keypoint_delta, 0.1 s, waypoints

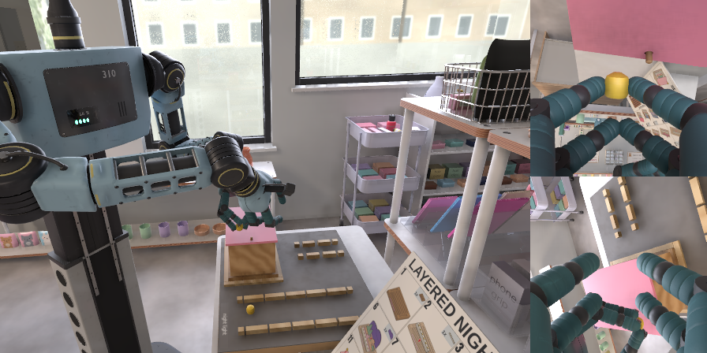R 8 366 668, 36 73 58, -20 67 -72, 27, tips 19 -22 131, 19 21 131, -19 22 131, -19 -22 131. L -70 434 725, 17 69 -70, 96 4 28, 13, tips 19 13 131, 19 -16 131, -19 -6 128, -19 7 128. Base. Camera 637, -1 39 92, 100 2 0

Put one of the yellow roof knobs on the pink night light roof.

R500500500499502497501496503i500500500m500500500r500501500 L512487504480501494508493496t500492497i500514495m500504498r500496498 B500500500
